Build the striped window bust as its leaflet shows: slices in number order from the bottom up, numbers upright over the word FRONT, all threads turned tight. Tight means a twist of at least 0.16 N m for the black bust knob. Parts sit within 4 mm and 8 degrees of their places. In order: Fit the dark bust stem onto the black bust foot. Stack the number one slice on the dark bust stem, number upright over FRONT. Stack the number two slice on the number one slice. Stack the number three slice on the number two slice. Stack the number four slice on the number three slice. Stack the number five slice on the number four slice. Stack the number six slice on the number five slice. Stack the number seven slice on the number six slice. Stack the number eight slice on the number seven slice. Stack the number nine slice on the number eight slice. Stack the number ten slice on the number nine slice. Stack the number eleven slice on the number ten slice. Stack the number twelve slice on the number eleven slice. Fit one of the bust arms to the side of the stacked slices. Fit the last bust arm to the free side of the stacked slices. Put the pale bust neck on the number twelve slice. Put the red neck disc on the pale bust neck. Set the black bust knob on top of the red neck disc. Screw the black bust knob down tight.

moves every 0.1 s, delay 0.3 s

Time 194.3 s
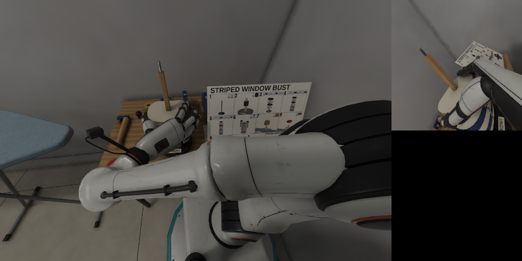C550 R473582339487522597598486517136t522487674i531648677m505660675r478681659l455649645e542531260

Rt505483492i500518489m501509491r502502496l503511491
Rt501482492i499514490r503496500l504511491
Rt501488494i500509493m501503496r503494502l504507494
Rt495495497i500502497r502491504
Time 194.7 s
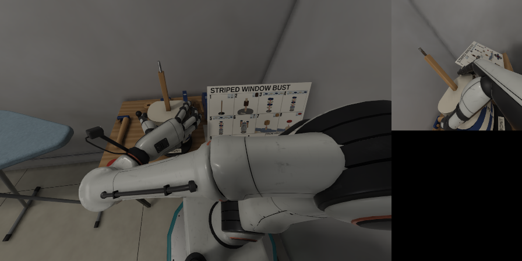C550 R473582339487522597598486517136t522482672i531656674m505664671r478684656l455657640e542531260

Rt497498499r501491503
Rt498499499r501492502
Rl500501499
Rm500499500
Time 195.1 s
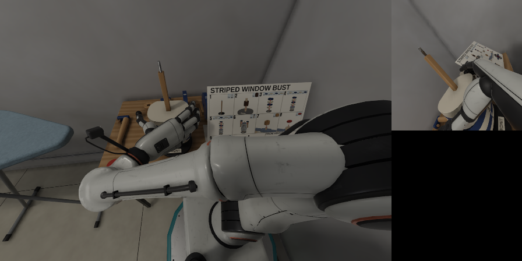C550 R473582339487522597598486517136t522466664i530668665m506669665r482676658l459665633e542531260

hold
R501498499l500501499
R502492494
R504483490499499500500
R506467492495498498500
